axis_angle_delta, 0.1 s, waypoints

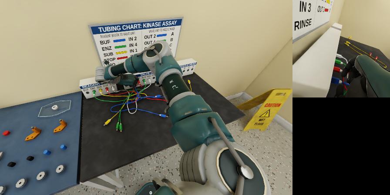R 611 -355 61, 17 -39 -91, -50 -83 26, 9, tips 17 30 107, 18 65 107, 6 43 72, -10 41 62, -21 39 58. Base. Head -41 46. Camera 117 -56 528, 52 -45 -72, -65 -76 0

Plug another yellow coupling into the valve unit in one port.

position: -2.3 3.9 2.4; rotation: 0.14 -0.03 0.99 21.0; gripper: 1.0; thumb: 0.0 -0.1 0.0; index: 0.0 0.0 -0.1; middle: 0.0 0.0 0.2; ring: 0.0 0.0 0.2; little: 0.0 0.0 0.2
base: 0.0 0.0 0.0
head: 0.2 -0.1
